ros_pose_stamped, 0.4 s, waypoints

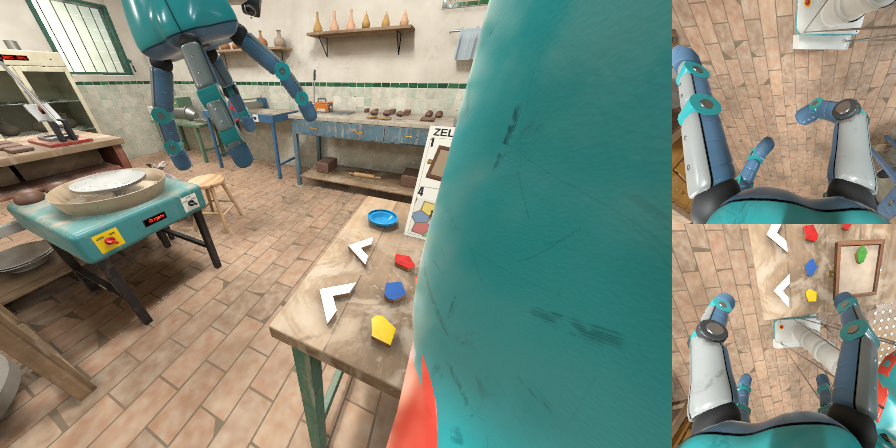R 330 -246 1140, -20 -21 -96, -72 70 -1, 126, tips 0 -71 123, 72 0 123, 0 71 123, -71 0 123. L 327 257 1141, 0 1 -100, -70 -71 -1, 36, tips 0 25 111, 95 0 110, 0 -25 111, -96 0 108. Base. Head -60 33. Camera 121 -77 1191, 42 -73 -55, -87 -50 0
right_pose: {position: {x: 0.3302, y: -0.2463, z: 1.1403}, orientation: {x: 0.383, y: -0.912, z: 0.061, w: 0.133}}
right_gripper: {position: 0.1261}
right_thumb: {thumb_x: 0.0000, thumb_y: -0.0705, thumb_z: 0.1233}
right_index: {index_x: 0.0715, index_y: 0.0000, index_z: 0.1232}
right_middle: {middle_x: 0.0000, middle_y: 0.0709, middle_z: 0.1231}
right_ring: {ring_x: -0.0712, ring_y: 0.0000, ring_z: 0.1233}
left_pose: {position: {x: 0.3275, y: 0.2570, z: 1.1411}, orientation: {x: -0.926, y: 0.378, z: 0.003, w: 0.005}}
left_gripper: {position: 0.0361}
left_thumb: {thumb_x: 0.0000, thumb_y: 0.0249, thumb_z: 0.1109}
left_index: {index_x: 0.0947, index_y: 0.0000, index_z: 0.1099}
left_middle: {middle_x: 0.0000, middle_y: -0.0246, middle_z: 0.1114}
left_ring: {ring_x: -0.0961, ring_y: 0.0000, ring_z: 0.1084}
base: {forward: 0.0000, left: 0.0000, turn_left: 0.000}
head: {pan: -1.046, tilt: 0.577}

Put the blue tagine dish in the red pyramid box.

right_pose: {position: {x: 0.3263, y: -0.2916, z: 1.1164}, orientation: {x: 0.221, y: -0.965, z: 0.059, w: 0.129}}
right_gripper: {position: 0.1130}
right_thumb: {thumb_x: 0.0000, thumb_y: -0.0634, thumb_z: 0.1232}
right_index: {index_x: 0.0598, index_y: 0.0000, index_z: 0.1232}
right_middle: {middle_x: 0.0000, middle_y: 0.0615, middle_z: 0.1233}
right_ring: {ring_x: -0.0608, ring_y: 0.0000, ring_z: 0.1234}
left_pose: {position: {x: 0.3273, y: 0.2568, z: 1.1412}, orientation: {x: -0.926, y: 0.378, z: 0.004, w: 0.005}}
left_gripper: {position: 0.0356}
left_thumb: {thumb_x: 0.0000, thumb_y: 0.0243, thumb_z: 0.1116}
left_index: {index_x: 0.0969, index_y: 0.0000, index_z: 0.1077}
left_middle: {middle_x: 0.0000, middle_y: -0.0251, middle_z: 0.1115}
left_ring: {ring_x: -0.0955, ring_y: 0.0000, ring_z: 0.1089}
base: {forward: 0.0001, left: 0.0000, turn_left: 0.000}
